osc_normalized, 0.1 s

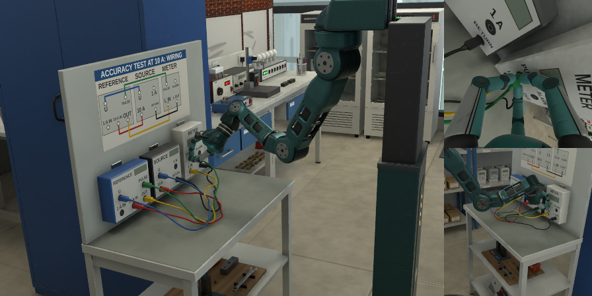R 627 -113 929, 78 -3 -62, 27 -88 39, 10, tips 0 -14 150, 10 6 151, -12 7 150. Base. Camera -275 1485 1535, 42 -86 -30, -90 -43 -5

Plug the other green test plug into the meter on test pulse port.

[-0.017, -0.001, -0.002, 0.000, 0.000, 0.000, 0.87, 0.000, 0.000, 0.000, 0.000, 0.000, 0.000, 0.000, 0.000, 0.000, 0.000, 0.000, 0.000]
